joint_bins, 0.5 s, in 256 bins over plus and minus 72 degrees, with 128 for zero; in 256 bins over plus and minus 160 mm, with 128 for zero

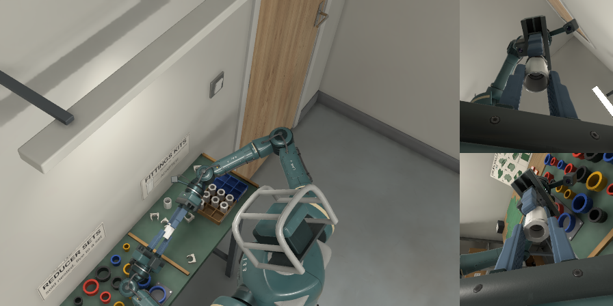R joints 94 47 -110 105 -11 31 142, 445 -15 218, -1 94 -34, 59 -27 -76, 30. L joints 15 5 -5 89 -66 81 -138, 444 30 200, -1 -94 34, 51 29 81, 29. Torso joints 477. Base. Camera -111 683 1764, 29 -55 -78, -83 -55 8

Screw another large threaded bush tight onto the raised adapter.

128 128 128 128 128 127 128 98 128 128 128 128 128 128 128 56 128 128 128 128
